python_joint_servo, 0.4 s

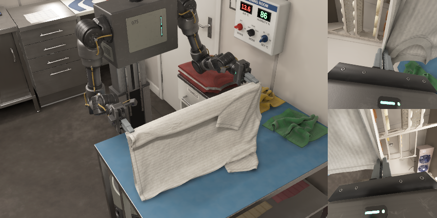R joints -8 1 18 136 -19 -42 -75, 512 -334 1123, 99 -6 -9, 9 -1 100, 4. L joints -3 19 -4 130 -1 -41 -71, 554 295 1123, 99 -7 -9, -9 1 -100, 4. Torso joints 872. Base. Camera 1455 -795 1959, -68 45 -58, 57 82 -4
right.servo_j([-0.134, 0.015, 0.315, 2.368, -0.339, -0.728, -1.304])
right.gripper.move(0.004)
left.servo_j([-0.053, 0.339, -0.068, 2.266, -0.009, -0.710, -1.234])
left.gripper.move(0.004)
torso.move(0.872)
base.move(0.000, 0.000, 0.000)

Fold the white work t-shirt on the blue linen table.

right.servo_j([-0.304, -0.032, 0.336, 2.377, -0.325, -0.571, -1.344])
right.gripper.move(0.000)
left.servo_j([-0.222, 0.321, -0.050, 2.283, 0.029, -0.572, -1.276])
left.gripper.move(0.002)
